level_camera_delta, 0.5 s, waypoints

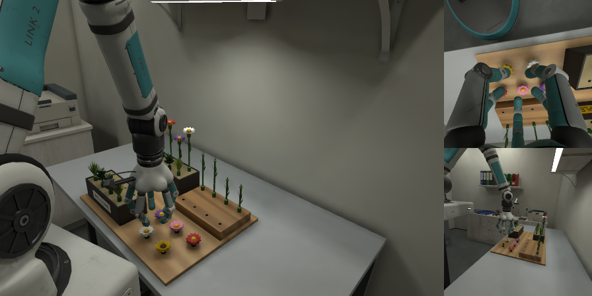R -160 467 611, -1 100 0, 29 0 96, 53, tips 0 -35 146, 32 -11 146, 20 28 147, -20 28 146, -32 -11 146. Camera 589, 2 41 91, 100 -4 0

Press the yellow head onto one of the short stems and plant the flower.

R526554477500496499499t500500500i500500500m500500500r500500500l500500500
